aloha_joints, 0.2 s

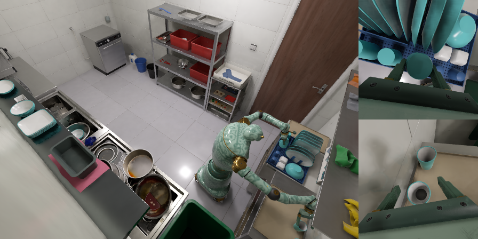R joints 96 32 -87 46 84 -116 -43, 667 -481 939, 5 -67 -74, -100 -8 1, 97. L joints 74 57 -53 108 101 -101 -124, 569 288 951, 40 -14 -90, -33 -94 0, 61. Torso joints 254. Base. Camera -202 -1011 2499, -19 62 -76, 95 30 1
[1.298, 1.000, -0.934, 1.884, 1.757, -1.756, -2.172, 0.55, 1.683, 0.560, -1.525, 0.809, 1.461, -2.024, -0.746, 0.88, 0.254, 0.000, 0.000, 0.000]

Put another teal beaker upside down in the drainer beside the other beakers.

[1.279, 1.003, -0.933, 1.886, 1.738, -1.737, -2.181, 0.46, 1.677, 0.554, -1.526, 0.797, 1.453, -2.011, -0.753, 0.88, 0.254, 0.000, 0.000, 0.000]
